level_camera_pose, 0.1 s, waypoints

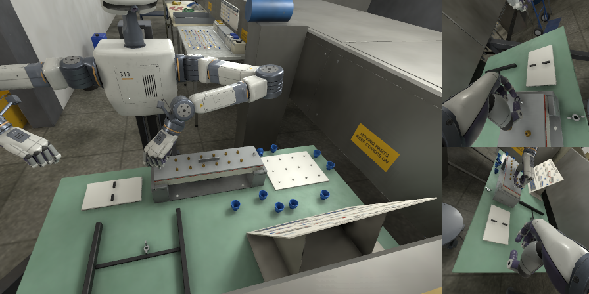R -522 516 485, 0 100 0, 99 0 -11, 10, tips 18 29 106, 18 65 108, 7 44 74, -10 40 66, -22 39 59. L -188 557 539, 0 100 1, 71 -1 70, 3, tips 18 -33 107, 19 -58 108, 7 -45 65, -10 -42 57, -22 -41 52. Base. Camera 690, 3 65 76, 100 -5 0
R370629371500600500599500489010t500500500i500500500m500500500r500500500l500500500 L453639385500600501571499570003t500500500i500500500m500500500r500500500l500500500 B500500500

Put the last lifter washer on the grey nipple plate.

R369629371500600500599500489010m500499499l501500500 L453642385500600501571499570000t500499499i500503498m500501502r500501501l501500501
